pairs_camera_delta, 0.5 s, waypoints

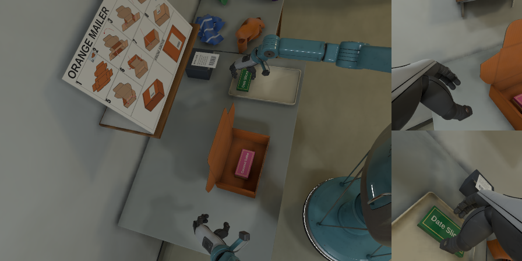R 214 -241 1280, 18 41 89, -94 -19 28, 62, tips 15 9 125, 21 85 126, 4 86 125. L 62 288 908, 33 -14 93, 93 23 -29, 50, tips 15 -14 125, 21 -79 125, 4 -79 125. Base. Camera 1906, -18 -41 -89

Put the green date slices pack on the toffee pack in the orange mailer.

R: position x=+4 y=+9 z=+19 rotation rx=+0.0 ry=-0.7 rz=-0.1 grip=+1 thumb thumb_x=+0 thumb_y=+1 thumb_z=+0 index index_x=+0 index_y=-1 index_z=+0 middle middle_x=+0 middle_y=-1 middle_z=+0 | L: position x=+0 y=+0 z=+0 rotation rx=+0.1 ry=+0.0 rz=+0.3 grip=-1 thumb thumb_x=+0 thumb_y=+0 thumb_z=+0 index index_x=+0 index_y=+0 index_z=+0 middle middle_x=+0 middle_y=+0 middle_z=+0 | base forward=+0 left=+0 turn_left=+0.0
